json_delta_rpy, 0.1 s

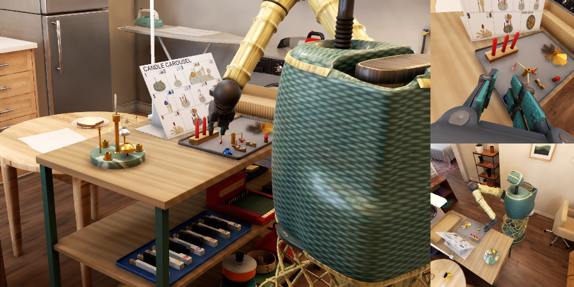R 614 -58 111, 63 -33 -70, -47 -88 -1, 29. Base. Camera -852 1112 708, 74 -59 -33, -62 -79 2

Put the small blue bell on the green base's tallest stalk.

{"arm": {"position": {"x": -6.1, "y": -7.1, "z": -2.8}, "rotation": {"roll": -0.1, "pitch": 0.1, "yaw": -2.0}}}
